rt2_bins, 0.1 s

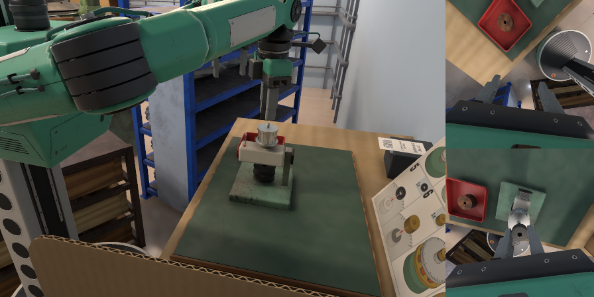R 603 44 216, -1 0 -100, 47 -88 -1, 28. L 449 274 234, -1 0 -100, -79 -61 1, 72. Camera 699 -624 476, -25 85 -47, 96 29 1

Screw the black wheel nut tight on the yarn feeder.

0 128 129 126 128 128 128 255 128 128 128 128 128 128 88
